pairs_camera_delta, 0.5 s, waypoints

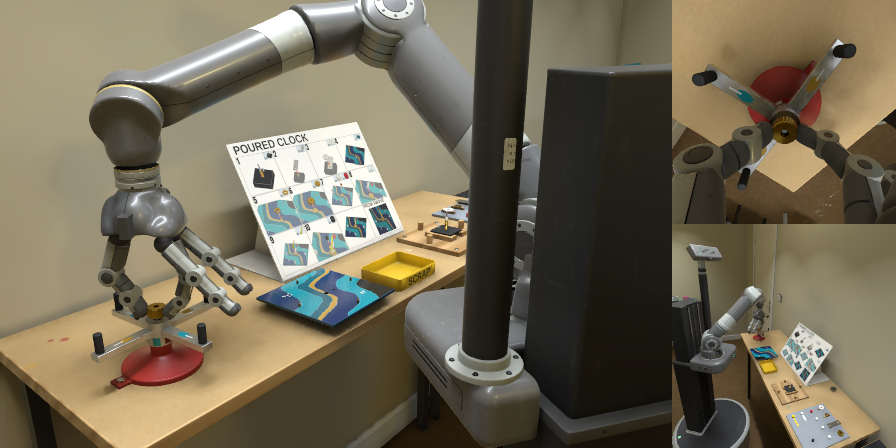R -264 116 839, 2 95 30, 100 0 -7, 21, tips 0 -23 176, 30 126 155, 0 22 178, -30 122 159. Base. Camera 1315, -2 -95 -30

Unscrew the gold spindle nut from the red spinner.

position x=+1 y=+0 z=+1 rotation rx=+0.1 ry=+2.6 rz=+0.9 grip=+1 thumb thumb_x=+0 thumb_y=-2 thumb_z=+0 index index_x=+0 index_y=+0 index_z=+0 middle middle_x=+0 middle_y=+1 middle_z=+0 ring ring_x=+0 ring_y=+1 ring_z=+0 | base forward=+0 left=+0 turn_left=+0.0
